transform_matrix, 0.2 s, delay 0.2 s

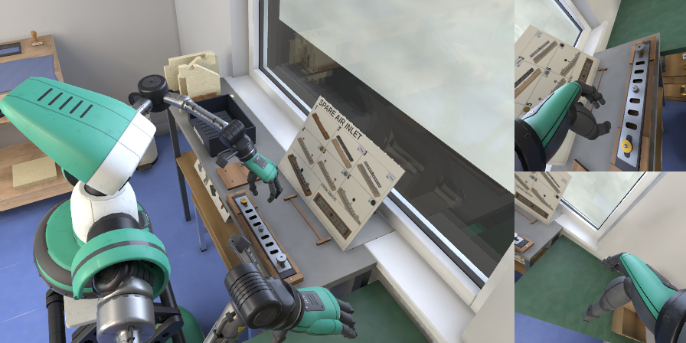R 329 -497 333, 0 0 -100, 100 0 0, 96, tips 15 -12 123, 21 106 124, 4 106 125, -13 107 122, -28 104 102. L 487 46 89, 1 0 -100, -67 74 -1, 36, tips 16 -21 124, 24 -72 125, 6 -72 125, -10 -40 65, -22 -40 59. Base. Camera 123 -771 981, 29 69 -67, 92 -39 0
right matrix: 0.000 1.000 0.000 0.329 1.000 0.000 0.000 -0.497 0.000 0.000 -1.000 0.333; gripper: 0.096; thumb: 0.015 -0.012 0.123; index: 0.021 0.106 0.124; middle: 0.004 0.106 0.125; ring: -0.013 0.107 0.122; little: -0.028 0.104 0.102
left matrix: -0.742 -0.670 0.015 0.487 -0.670 0.742 -0.002 0.046 -0.010 -0.011 -1.000 0.089; gripper: 0.036; thumb: 0.016 -0.021 0.124; index: 0.024 -0.072 0.125; middle: 0.006 -0.072 0.125; ring: -0.010 -0.040 0.065; little: -0.022 -0.040 0.059
base: 0.000 0.000 0.000

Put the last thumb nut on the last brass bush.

right matrix: 0.001 1.000 0.000 0.329 1.000 -0.001 0.000 -0.497 0.000 0.000 -1.000 0.333
left matrix: -0.544 -0.839 0.016 0.503 -0.839 0.544 0.007 0.146 -0.015 -0.010 -1.000 0.087; index: 0.024 -0.073 0.125; middle: 0.006 -0.073 0.125; ring: -0.010 -0.040 0.066; little: -0.021 -0.039 0.060
